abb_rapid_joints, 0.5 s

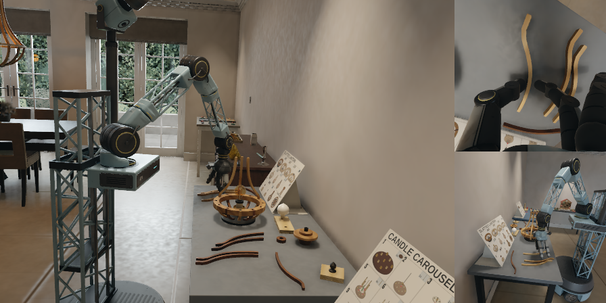R joints -45 44 7 108 -10 28 -64, 465 488 60, 0 0 -100, -54 84 0, 15, tips 0 -20 176, 30 122 159, 0 18 178, -30 125 157. Torso joints 493. Base. Camera 655 -1475 674, -8 98 -20, 99 10 5
MoveAbsJ [-45.1,44.1,6.7,107.9,-10.1,28.4,-64.0], vmax, fine, tool0;
g_MoveTo 14.7;
Set_thumb [0.0,-19.9,175.5];
Set_index [30.3,122.4,159.1];
Set_middle [0.0,18.1,177.8];
Set_ring [-30.3,124.9,156.6];
Set_torso [493.2];
Set_base [0.0,0.0,0.0];

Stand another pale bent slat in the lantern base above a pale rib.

MoveAbsJ [-45.5,47.3,6.2,107.4,-10.8,25.7,-63.4], vmax, fine, tool0;
g_MoveTo 14.6;
Set_thumb [0.0,-19.8,175.6];
Set_index [30.3,125.1,156.5];
Set_middle [0.0,18.0,177.9];
Set_ring [-30.3,124.8,156.7];
